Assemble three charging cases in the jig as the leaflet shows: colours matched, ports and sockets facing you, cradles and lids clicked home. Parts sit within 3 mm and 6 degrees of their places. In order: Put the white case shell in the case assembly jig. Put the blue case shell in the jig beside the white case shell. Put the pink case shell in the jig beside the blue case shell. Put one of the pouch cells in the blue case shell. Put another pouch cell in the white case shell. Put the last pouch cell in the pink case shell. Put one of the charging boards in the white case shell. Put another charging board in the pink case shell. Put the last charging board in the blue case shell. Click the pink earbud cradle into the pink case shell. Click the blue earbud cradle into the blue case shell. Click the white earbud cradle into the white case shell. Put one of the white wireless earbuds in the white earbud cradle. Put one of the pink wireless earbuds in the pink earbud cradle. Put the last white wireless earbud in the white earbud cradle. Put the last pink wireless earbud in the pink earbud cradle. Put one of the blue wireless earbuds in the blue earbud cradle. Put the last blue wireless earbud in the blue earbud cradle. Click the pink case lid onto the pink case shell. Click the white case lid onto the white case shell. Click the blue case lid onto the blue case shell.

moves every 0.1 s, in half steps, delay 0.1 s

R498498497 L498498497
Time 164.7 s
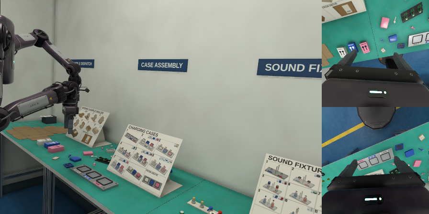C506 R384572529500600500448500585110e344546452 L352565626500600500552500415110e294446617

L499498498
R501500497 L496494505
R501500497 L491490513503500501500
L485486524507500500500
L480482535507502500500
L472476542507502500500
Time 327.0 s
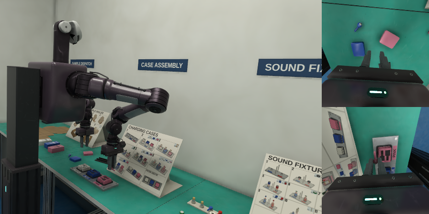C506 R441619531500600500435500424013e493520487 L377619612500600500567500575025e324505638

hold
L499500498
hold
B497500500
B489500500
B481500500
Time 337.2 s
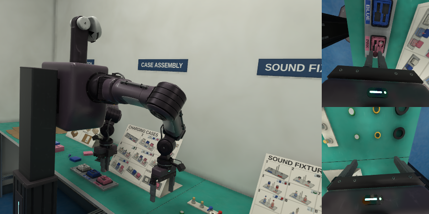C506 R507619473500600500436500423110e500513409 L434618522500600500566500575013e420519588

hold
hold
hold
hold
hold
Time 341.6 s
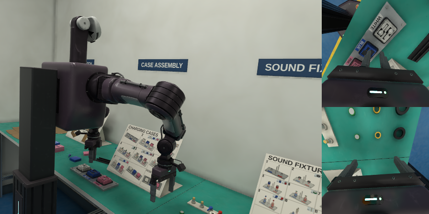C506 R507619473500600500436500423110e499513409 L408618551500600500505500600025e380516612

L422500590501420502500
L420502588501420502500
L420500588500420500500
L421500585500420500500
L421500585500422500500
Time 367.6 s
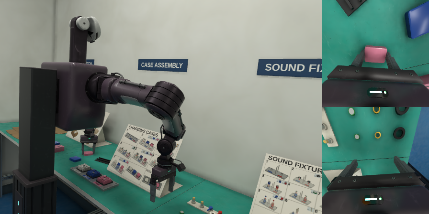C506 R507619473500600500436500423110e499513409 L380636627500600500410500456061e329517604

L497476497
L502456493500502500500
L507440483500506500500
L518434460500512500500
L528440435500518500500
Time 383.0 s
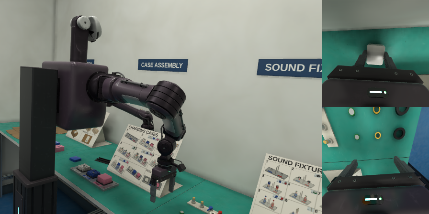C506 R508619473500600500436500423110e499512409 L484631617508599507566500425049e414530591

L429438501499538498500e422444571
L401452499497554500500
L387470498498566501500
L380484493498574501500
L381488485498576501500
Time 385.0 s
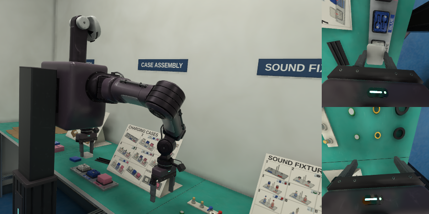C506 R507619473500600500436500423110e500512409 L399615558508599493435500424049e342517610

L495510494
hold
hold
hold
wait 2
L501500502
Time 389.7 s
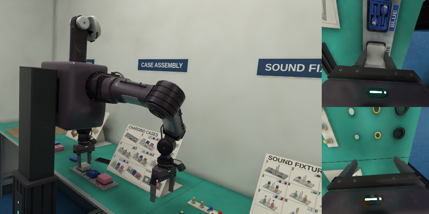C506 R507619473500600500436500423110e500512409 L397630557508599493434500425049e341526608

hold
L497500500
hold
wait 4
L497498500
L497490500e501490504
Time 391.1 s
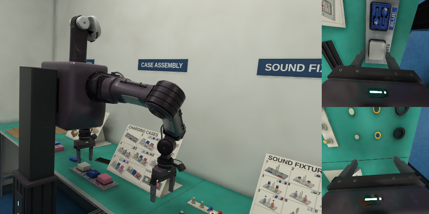C506 R507619473500600500436500423110e500512409 L397622560508599493434500425062e338522608

L470498590505492506500
L451500596507492508500
L426494589505492506500
L410486576505492506500
L414490562504494505500
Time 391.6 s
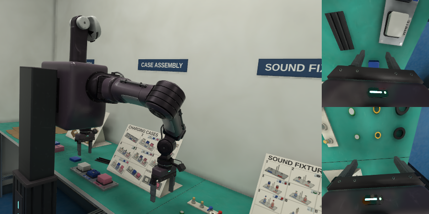C506 R507619473500600500436500423110e500512409 L386620584503600497440500420062e320515599

L430500551503496503500
L455516534
L477526520
L489522509
L496512501
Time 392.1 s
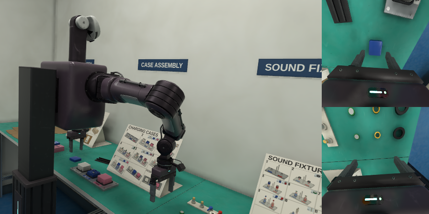C506 R507619473500600500436500423110e500512409 L370622596500600499442499418062e307513588

hold
hold
hold
hold
hold
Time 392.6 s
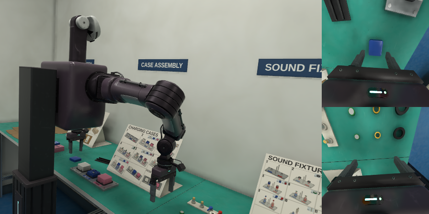C506 R507619473500600500436500423110e500512409 L369624596500600499442500418062e308513588

hold
L499512498
L497526497
L497534497501498502500
L499538498
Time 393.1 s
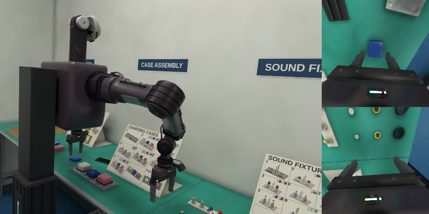C506 R507619473500600500436500423110e500512409 L369628596500600499443500418062e309513589

L499534498
L499528498
L499520498
L499512498
hold
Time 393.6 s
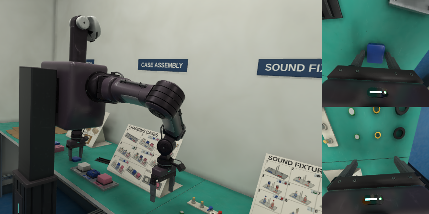C506 R507619473500600500436500423110e500512409 L369636596499600500443499418062e314516594

hold
L499500498502500499481
hold
hold
hold
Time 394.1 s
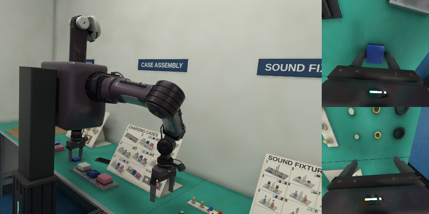C506 R507619473500600500436500423110e500512409 L369636596500600500443500418062e314516594

hold
hold
hold
L500498500500500500492
hold
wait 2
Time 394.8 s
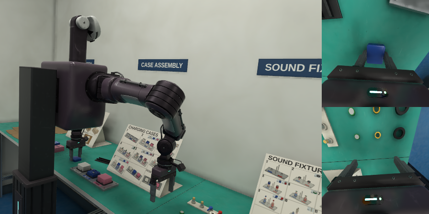C506 R507619473500600500436500423110e500512409 L369636596500600500443500418049e314516594

L499490498
L499476498
L503458495499502498500
L511442485
L530438468500508500500
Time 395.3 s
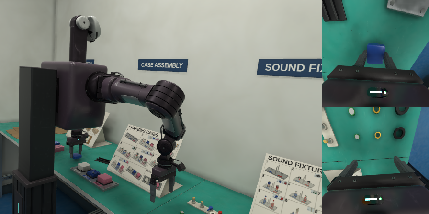C506 R507619473500600500436500423110e500512409 L370629595500600500442500418049e311514591

L550446451501512502500
L568462432498512501500
L580476422498512501500e594518572
L584488416e622522579
L582492415e644528568
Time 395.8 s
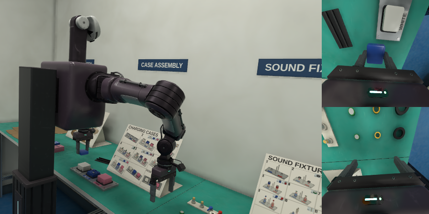C506 R507619473500600500436500423110e500512409 L388618579500600500434500425049e322516600

L578490407e655532553
L573486404e664532532
L566480402499500498500e675512512
L562478404e676498492
L551486416e655490476
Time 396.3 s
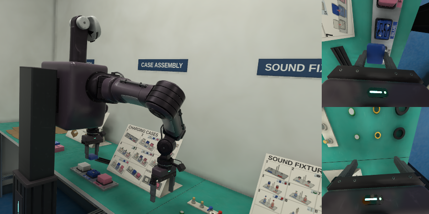C506 R507619473500600500436500423110e500512409 L409614553500600500434500425049e366523612

L540496430e629480465
L526510454e587482469
L512520474e544502477
L502518490e515508490
L499510498e503506495
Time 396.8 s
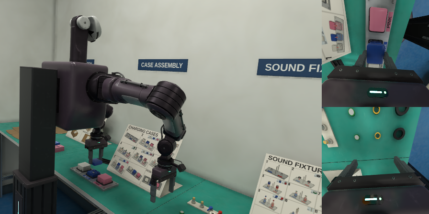C506 R508619472500600500436500423110e499512409 L417616539500600500434500425049e397520605

L500504500
hold
hold
hold
hold
hold
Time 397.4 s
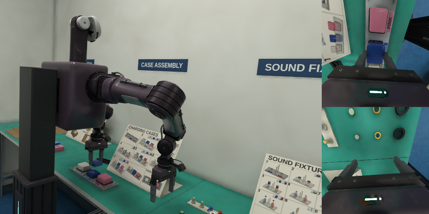C506 R507619472500600500436500423110e499512409 L418617539500600499434500425049e397521605

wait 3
L491512502
L485526508503500500500
L487534509
L491536508500500500500
L493534504
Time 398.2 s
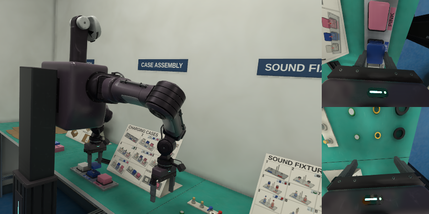C506 R507619473500600500436500423110e499512409 L416622541500600501434500425049e396524605

L494528502
L497518500
L499512498
L497514500
L497518500
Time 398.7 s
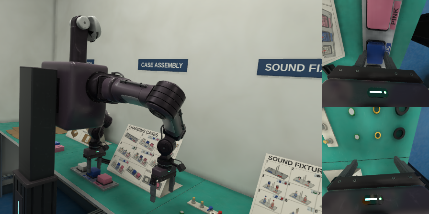C506 R507619473500600500436500423110e499512409 L415629541500600500434500425049e394528605

L497522500
L497528500
L497530500
L498500501500500500500
hold
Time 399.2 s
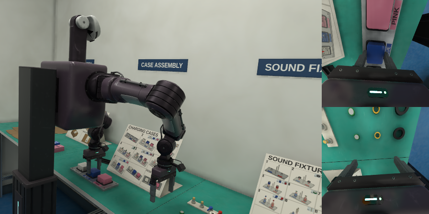C506 R507619472500600500436500423110e500512409 L415630541500600500434501425049e393529605

hold
hold
hold
L497500500
L497496500
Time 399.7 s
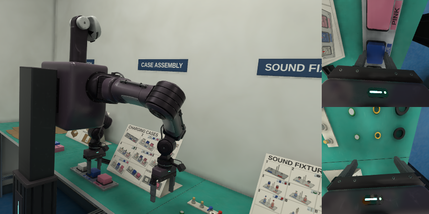C506 R507619472500600500436500423110e499513409 L415630541501600500434501425049e393529605

L497490500498500501500
L497480500
L497476500
hold
L498494501
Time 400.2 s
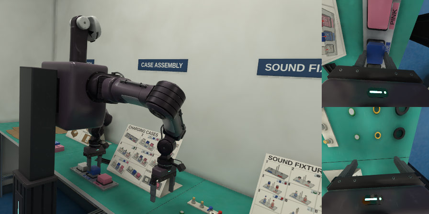C506 R507619473500600500436500423110e499512409 L415626541500600500434500425049e393527606

L498498501
hold
hold
L499508498
L499516498
L497516500
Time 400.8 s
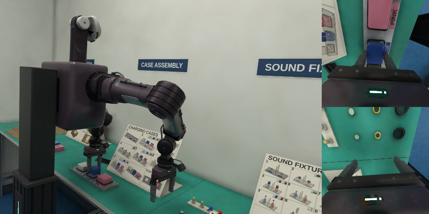C506 R507619473500600500436500423110e499512409 L415627541500600500434500425049e393527605

L496514498
L497508500
L498504501500500500510
L498502501500500500509
hold
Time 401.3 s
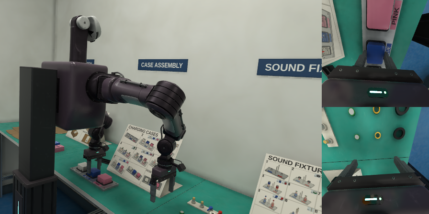C506 R507619473500600500436500423110e499512409 L415630541500600500434500425049e393529605

hold
hold
hold
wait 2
L499498498
L499488498
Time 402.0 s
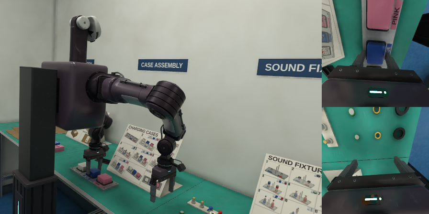C506 R507619473500600500436500423110e499512409 L415630541500600500434500425058e393529605

L497476500502500499532
L495458504e502468509
L492444512
L485444537
L475450562
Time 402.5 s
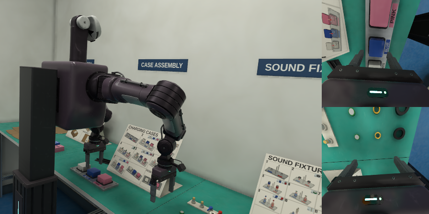C506 R508619472500600500436500423110e500512409 L415620544500600500434500425076e392523607

L466456583
L463464591
L466472580
L473476563e411468498
L483484544500500500500
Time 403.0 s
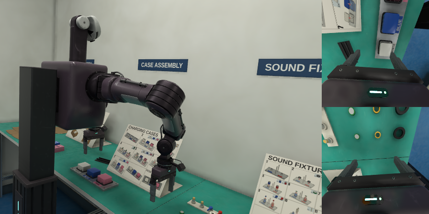C506 R507619473500600500436500423110e500512409 L406609565500600500434500425090e362510613

L490492525
L495496512
hold
hold
hold
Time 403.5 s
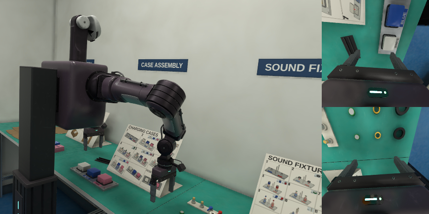C506 R507619473500600500436500423110e500512409 L404607571500600500434500425090e352507612

hold
hold
hold
hold
hold
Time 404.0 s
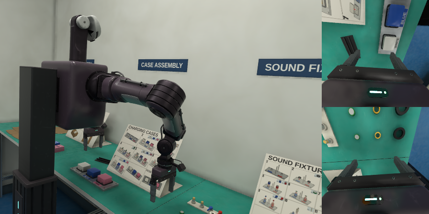C506 R507619473500600500436500423110e500512409 L404607571500600500434500425090e352507612

hold
hold
hold
hold
hold
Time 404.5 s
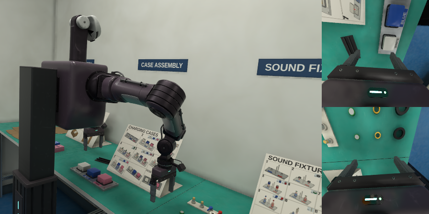C506 R507619473500600500436500423110e500512409 L404607571500600500434500425090e352507612

done
